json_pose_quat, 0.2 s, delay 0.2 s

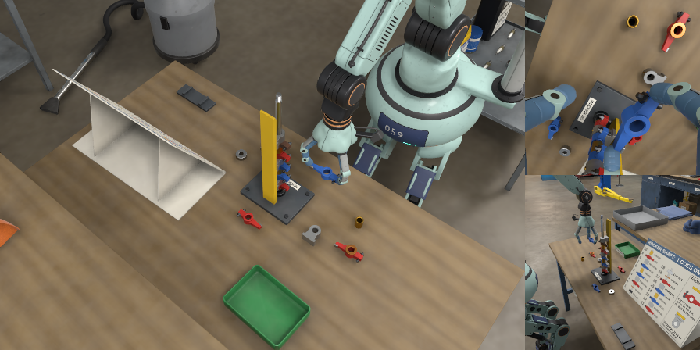R 364 -68 192, 0 0 -100, 99 -13 0, 80, tips 0 -47 146, 42 23 147, -42 24 147. Base. Camera 1076 217 1171, -49 -33 -80, -53 85 -2
{"arm": {"position": [0.364, -0.068, 0.192], "rotation": [0.000, 0.753, 0.658, -0.001], "gripper": 0.080, "thumb": [0.000, -0.047, 0.146], "index": [0.042, 0.023, 0.147], "middle": [-0.042, 0.024, 0.147]}, "base": [0.000, 0.000, 0.000]}

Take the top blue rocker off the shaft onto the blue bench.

{"arm": {"position": [0.360, -0.051, 0.094], "rotation": [0.002, 0.753, 0.658, 0.001], "gripper": 0.065, "thumb": [0.000, -0.047, 0.147], "index": [0.024, 0.020, 0.144], "middle": [-0.024, 0.021, 0.144]}}
